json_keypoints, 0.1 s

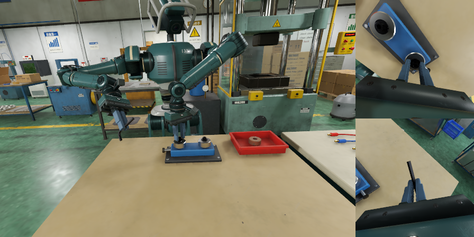R 500 -236 205, 70 30 -65, 65 -65 40, 7. L 401 -28 94, 0 0 -100, 46 -89 -1, 24. Base. Camera 1091 -116 434, -93 11 -34, 14 99 -5
{"right": {"points": [415.6, -272.2, 283.1, 490.9, -227.3, 200.1, 508.4, -244.8, 210.9]}, "left": {"points": [401.4, -28.0, 213.7, 411.0, -47.0, 93.6, 390.7, -8.2, 93.8]}, "base": [0.0, 0.0, 0.000]}

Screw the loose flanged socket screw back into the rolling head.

{"right": {"points": [415.5, -272.3, 283.6, 493.2, -229.6, 202.1, 506.1, -242.6, 210.1]}, "left": {"points": [401.6, -27.7, 213.7, 418.7, -40.2, 93.6, 383.0, -14.9, 93.8]}}
